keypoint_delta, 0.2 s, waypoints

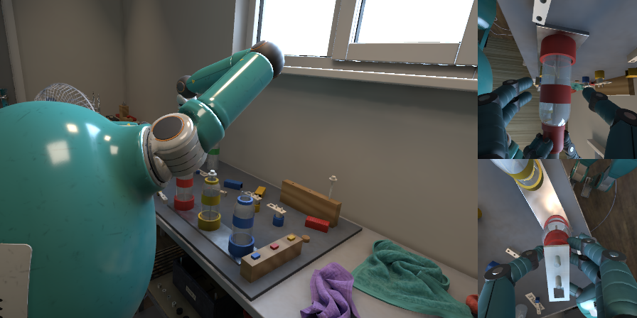R -159 307 921, -1 100 -5, -96 -2 -29, 26, tips 0 -24 145, 12 21 146, -12 18 146. L -195 389 952, 65 54 -54, 64 1 77, 71, tips 0 44 145, 12 -42 147, -12 -45 147. Base. Camera 510, 2 31 95, 100 -8 0

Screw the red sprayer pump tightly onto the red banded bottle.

R497501500484500507524500494t500534483i500469484m500474488 L493493507502501504495501496t500503500i500497500m500499500 B500500500
